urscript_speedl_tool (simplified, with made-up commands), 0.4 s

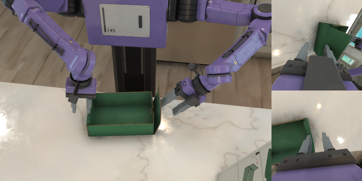R -206 848 771, -12 99 -1, -99 -12 -3, 38. L 97 864 787, -71 71 -1, -71 -71 -1, 55. Base. Camera 928, -2 71 71, 100 2 0

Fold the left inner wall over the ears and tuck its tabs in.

right: speedl(in_tool([0.000, 0.000, 0.000, 0.00, 0.00, 0.00]), a=5)
right: rq_move(152)
left: speedl(in_tool([-0.001, 0.090, 0.073, 0.22, 0.01, 0.01]), a=5)
left: rq_move(106)
set_base([0.000, 0.000, 0.000])
